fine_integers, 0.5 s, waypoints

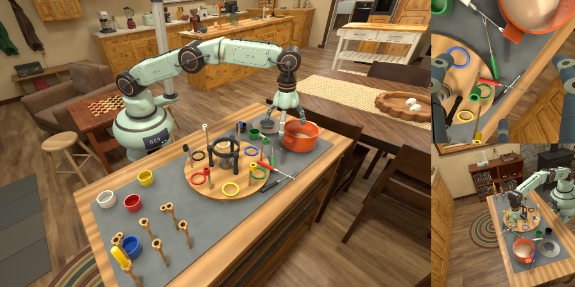R 618 321 192, 6 2 -100, 100 -4 5, 142, tips 0 -81 146, 70 41 147, -70 41 147. Base. Camera 973 -310 639, -62 49 -61, 65 75 -6
61764,32056,19226,22445,21644,876,14210,0,-8097,14618,6956,4091,14671,-7030,4067,14656,0,0,0

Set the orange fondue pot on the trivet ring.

61781,32068,19211,22446,21644,870,14210,0,-8156,14604,6928,4096,14708,-7042,4064,14649,71,8087,3
